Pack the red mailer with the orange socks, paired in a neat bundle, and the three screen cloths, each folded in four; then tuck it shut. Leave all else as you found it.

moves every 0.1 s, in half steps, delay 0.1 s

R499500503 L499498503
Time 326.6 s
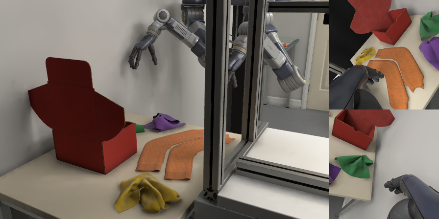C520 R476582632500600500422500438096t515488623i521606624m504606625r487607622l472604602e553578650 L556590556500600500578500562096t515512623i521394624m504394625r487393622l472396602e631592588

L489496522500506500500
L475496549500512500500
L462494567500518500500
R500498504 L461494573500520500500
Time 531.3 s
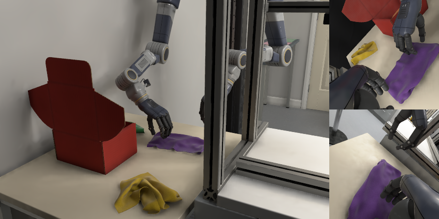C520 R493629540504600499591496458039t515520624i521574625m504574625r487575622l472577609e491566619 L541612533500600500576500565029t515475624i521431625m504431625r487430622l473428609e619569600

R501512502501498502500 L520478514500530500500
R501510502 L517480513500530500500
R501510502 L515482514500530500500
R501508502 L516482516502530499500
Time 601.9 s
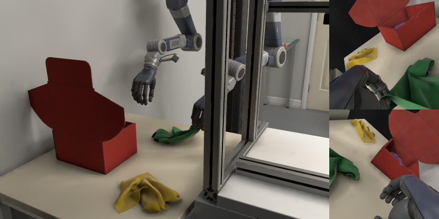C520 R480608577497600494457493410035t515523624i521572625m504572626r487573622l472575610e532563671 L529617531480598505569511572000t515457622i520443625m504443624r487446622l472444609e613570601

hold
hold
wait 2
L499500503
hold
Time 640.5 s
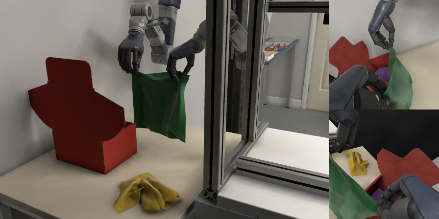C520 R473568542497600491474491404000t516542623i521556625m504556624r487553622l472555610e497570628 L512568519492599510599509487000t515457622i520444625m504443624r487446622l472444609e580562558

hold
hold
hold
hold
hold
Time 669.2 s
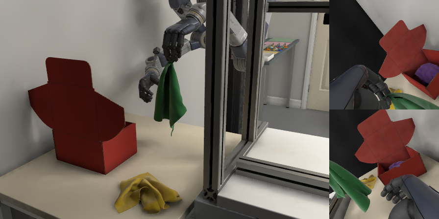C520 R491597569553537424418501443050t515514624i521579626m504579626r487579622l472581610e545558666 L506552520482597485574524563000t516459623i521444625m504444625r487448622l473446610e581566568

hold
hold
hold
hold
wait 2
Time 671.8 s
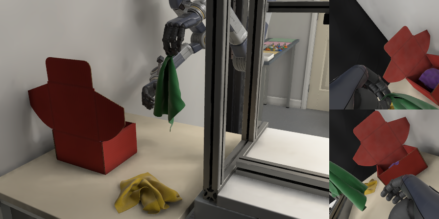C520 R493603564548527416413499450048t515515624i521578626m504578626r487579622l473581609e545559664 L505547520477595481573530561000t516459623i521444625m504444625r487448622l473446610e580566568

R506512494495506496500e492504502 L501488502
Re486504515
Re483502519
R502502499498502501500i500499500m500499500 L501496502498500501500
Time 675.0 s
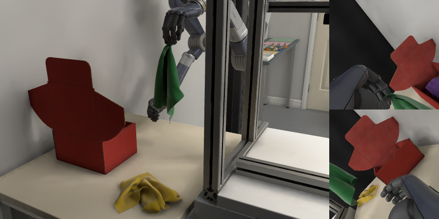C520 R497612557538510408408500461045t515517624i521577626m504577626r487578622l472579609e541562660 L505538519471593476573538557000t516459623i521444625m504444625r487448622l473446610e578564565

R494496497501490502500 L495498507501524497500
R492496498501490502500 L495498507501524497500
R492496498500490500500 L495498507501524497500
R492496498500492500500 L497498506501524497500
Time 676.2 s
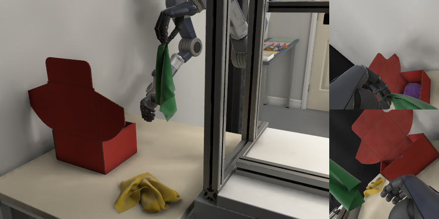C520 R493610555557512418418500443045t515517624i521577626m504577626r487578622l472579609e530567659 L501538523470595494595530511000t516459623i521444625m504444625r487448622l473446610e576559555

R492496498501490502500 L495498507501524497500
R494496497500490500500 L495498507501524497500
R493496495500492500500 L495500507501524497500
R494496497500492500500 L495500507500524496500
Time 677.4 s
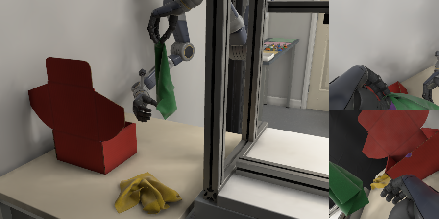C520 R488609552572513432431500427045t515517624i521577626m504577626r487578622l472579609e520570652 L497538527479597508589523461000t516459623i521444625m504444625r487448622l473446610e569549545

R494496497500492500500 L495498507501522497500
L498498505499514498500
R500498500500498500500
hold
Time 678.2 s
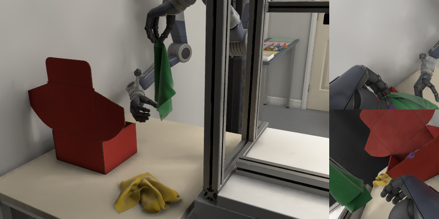C520 R486608551576513436436501423045t515517624i521577626m504577626r487578622l472579609e517571649 L496538529482598511583521448000t516459623i521444625m504444625r487448622l473446610e567545543

hold
hold
hold
hold
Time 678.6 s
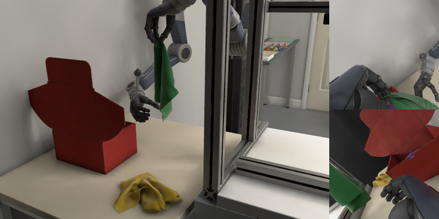C520 R486608551576513436436501423045t515517624i521577626m504577626r487578622l472579609e517571649 L495538528482598511583521448000t516459623i521444625m504444625r487448622l473446610e567545543

hold
hold
hold
hold
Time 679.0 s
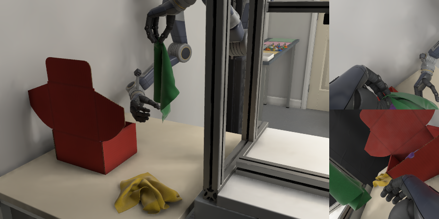C520 R486608551576513436436501423045t515517624i521577626m504577626r487578622l472579609e517571649 L495538528482598511583521448000t516459623i521444625m504444625r487448622l473446610e567545543

hold
hold
hold
hold
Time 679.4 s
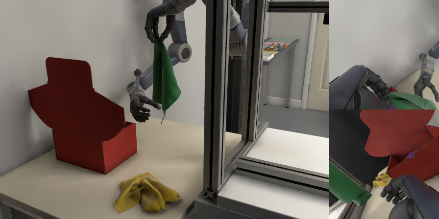C520 R486608551576513436436501423045t515517624i521577626m504577626r487578622l472579609e517571649 L495538528482598511583521448000t516459623i521444625m504444625r487448622l473446610e567545543

hold
hold
hold
hold
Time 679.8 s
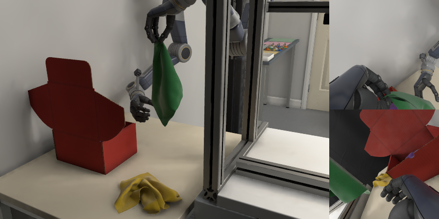C520 R486608551576513436436501423045t515517624i521577626m504577626r487578622l472579609e517571649 L495538528482598511583521448000t516459623i521444625m504444625r487448622l473446610e567545543

hold
hold
hold
hold
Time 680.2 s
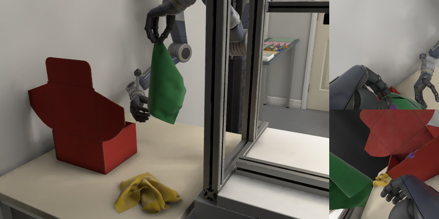C520 R486608551576513436436501423045t515517624i521577626m504577626r487578622l472579609e517571649 L495538528482598511583521448000t516459623i521444625m504444625r487448622l473446610e567545543

hold
hold
hold
hold
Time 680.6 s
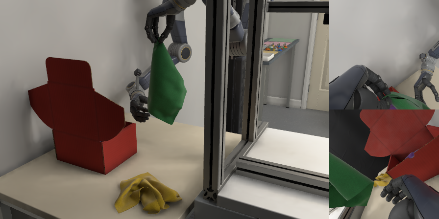C520 R486608551576513436436501423045t515517624i521577626m504577626r487578622l472579609e517571649 L495538528482598511583521448000t516459623i521444625m504444625r487448622l473446610e567545543

hold
hold
hold
hold
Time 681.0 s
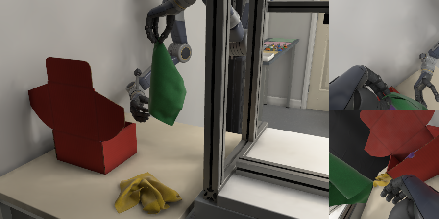C520 R486608551576513436436501423045t515517624i521577626m504577626r487578622l472579609e517571649 L495538528482598511583521448000t516459623i521444625m504444625r487448622l473446610e567545543

hold
hold
hold
hold
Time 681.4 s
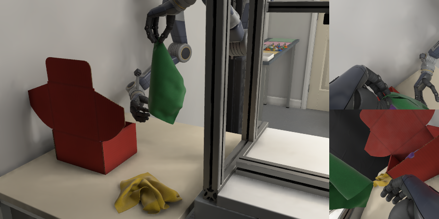C520 R486608551576513436436501423045t515517624i521577626m504577626r487578622l472579609e517571649 L495538528482598511583521448000t516459623i521444625m504444625r487448622l473446610e567545543

hold
hold
hold
hold
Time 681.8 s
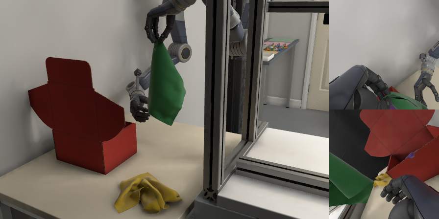C520 R486608551576513436436501423045t515517624i521577626m504577626r487578622l472579609e517571649 L495538528482598511583521448000t516459623i521444625m504444625r487448622l473446610e567545543

hold
hold
hold
hold
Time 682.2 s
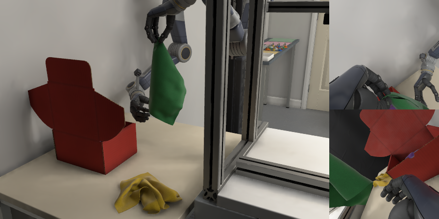C520 R486608551576513436436501423045t515517624i521577626m504577626r487578622l472579609e517571649 L495538528482598511583521448000t516459623i521444625m504444625r487448622l473446610e567545543

hold
hold
hold
hold
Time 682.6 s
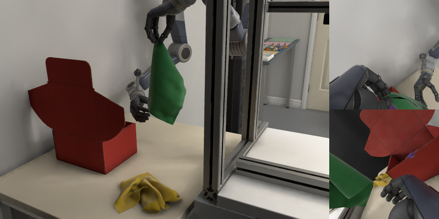C520 R486608551576513436436501423045t515517624i521577626m504577626r487578622l472579609e517571649 L495538528482598511583521448000t516459623i521444625m504444625r487448622l473446610e567545543

hold
hold
hold
hold
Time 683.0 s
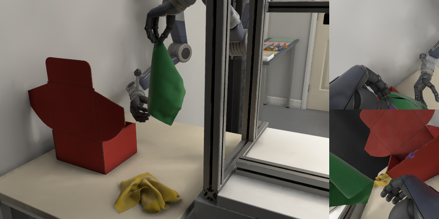C520 R486608551576513436436501423045t515517624i521577626m504577626r487578622l472579609e517571649 L495538528482598511583521448000t516459623i521444625m504444625r487448622l473446610e567545543

hold
hold
hold
hold
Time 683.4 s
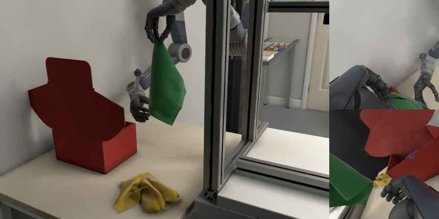C520 R486608551576513436436501423045t515517624i521577626m504577626r487578622l472579609e517571649 L495538528482598511583521448000t516459623i521444625m504444625r487448622l473446610e567545543

hold
hold
hold
hold
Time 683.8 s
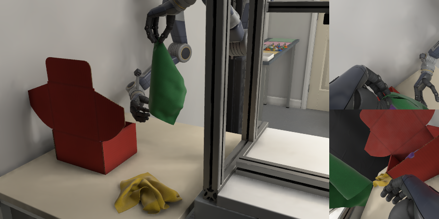C520 R486608551576513436436501423045t515517624i521577626m504577626r487578622l472579609e517571649 L495538528482598511583521448000t516459623i521444625m504444625r487448622l473446610e567545543

hold
hold
hold
hold
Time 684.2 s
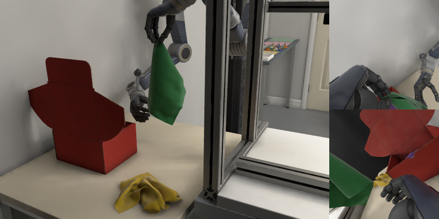C520 R486608551576513436436501423045t515517624i521577626m504577626r487578622l472579609e517571649 L495538528482598511583521448000t516459623i521444625m504444625r487448622l473446610e567545543

hold
hold
hold
hold
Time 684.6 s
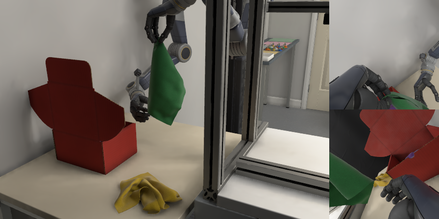C520 R486608551576513436436501423045t515517624i521577626m504577626r487578622l472579609e517571649 L495538528482598511583521448000t516459623i521444625m504444625r487448622l473446610e567545543

hold
hold
hold
hold
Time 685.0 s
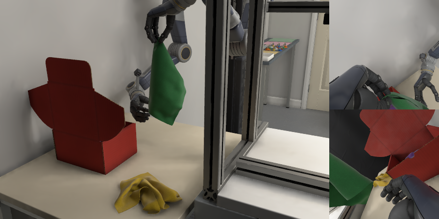C520 R486608551576513436436501423045t515517624i521577626m504577626r487578622l472579609e517571649 L495538528482598511583521448000t516459623i521444625m504444625r487448622l473446610e567545543

hold
hold
hold
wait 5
R502496503500504500500 L504498500500494500500
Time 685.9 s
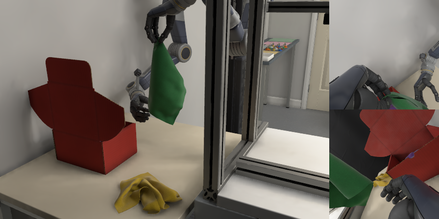C520 R486608551576513436436501423045t515517624i521577626m504577626r487578622l472579609e517571649 L495538528482598511583521448000t516459623i521444625m504444625r487448622l473446610e567545543

R502492503500506500500 L506498499500488500500
R505490504500508500500 L506500499501486502500
R505490504500508500500i500499500r500499500 L506500499501486502500
R505494504500508500500 L508500498500486500500
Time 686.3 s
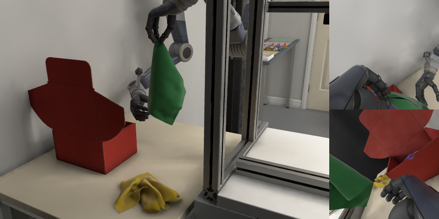C520 R486607551573513433433501426045t515517624i521577626m504577626r487578622l472579609e519571651 L496538528481598510586521454000t516459623i521444625m504444625r487448622l473446610e568547544

R504492503500508500500 L506498499500486500500
R502492503500508500500 L505498497500486500500
R502492503500508500500 L505498497498486501500
R505492504500508500500 L506498499498486501500
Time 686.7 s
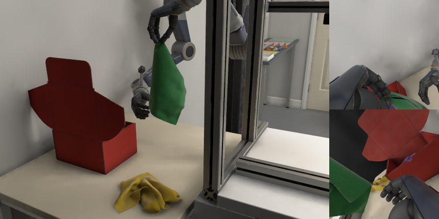C520 R487606552569514429428501430045t515517624i521577626m504577626r487577622l472579609e522570654 L497538527480598508591522464000t516459623i521444625m504444625r487448622l473446610e569549545

R502490503498508501500 L506500499500486500500
R502492503498508501500 L506500499500488500500
R504492503500508500500 L508498498500486500500
R505492504500506500500 L506498499501486502500
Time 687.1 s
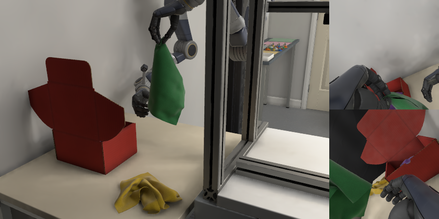C520 R487604552565514425424500435045t515517624i521577626m504577626r487577622l472579609e525569656 L498538526479598506594522473000t516459623i521444625m504444625r487448622l473446610e571551546

R503492505500506500500 L506498499499486503500
R502492503500508500500 L506500499500486500500
R504490503500508500500t500501500i500499500m500499500r500499500l500499500 L506500499500486500500
R505492504500508500500 L506498499500486500500
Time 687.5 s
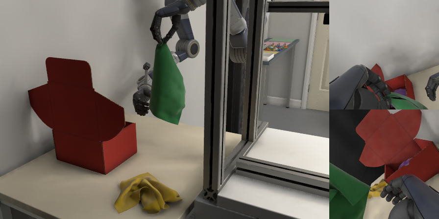C520 R487603552561514422421500439045t515517624i521577626m504577626r487577622l472579609e527568658 L499538525478597504596523484000t516459623i521444625m504444625r487448622l473446610e572553548

R505492504500508500500 L506498499500486500500
R502492503500508500500 L506498499498486501500
R502490503500508500500 L506500499498486501500
R504492503500508500500 L506500499500486500500
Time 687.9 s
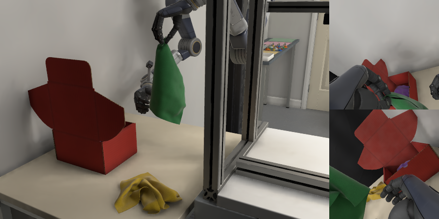C520 R487601553556514418417501444043t515518624i521576626m504576626r487576622l472578609e530567660 L500538524477597501597523494000t515459623i521444625m504444625r487448622l473446610e573554550

R505492504500508500500t500501500 L503500498500488500500
R502490503498508501500 L505498497500488500500
R502492503498508501500 L506498499500486500500
R504492503500506500500 L506498499500486500500
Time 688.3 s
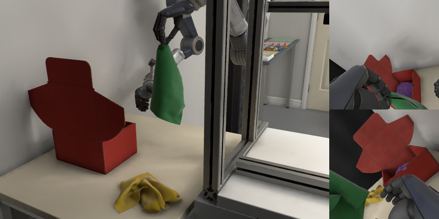C520 R487599553551514415414500449043t515518624i521576626m504576626r487576622l472578609e533565662 L501538524477597499597523504000t515459623i521444625m504444625r487448622l473446610e574555551

R504492503500508500500 L504498500500486500500
R505492504500508500500e508494509 L504500500500486500500
R503492505500508500500i500499500m500499500l500499500 L506500499498486501500
R502492503500508500500 L506498499498486501500
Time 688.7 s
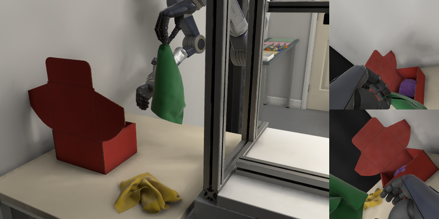C520 R488598553546514412411501454042t515518624i521576626m504576626r487576622l472578609e536564664 L502538523477597497596523515000t515459623i521444625m504444625r487448622l473446610e574557552

R502492503500508500500 L506498499500486500500
R505492504500506500500 L506498499500486500500
R504492503500508500500 L506500499500486500500
R504492503498508501500 L504500500501486502500
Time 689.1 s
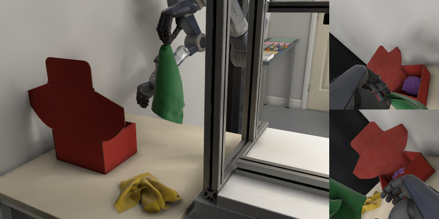C520 R488596554541514410409501459041t515518624i521575626m504575626r487576622l472578609e538562665 L503538522477597494594524525000t515459623i521444625m504444625r487448622l473446610e575558554

R504492503498508501500t500501500r500499500 L504498500499486503500
R502490503500508500500 L505498497498486501500
R503490505500506500500 L505498497500486500500
R503492505500508500500 L506500499500486500500
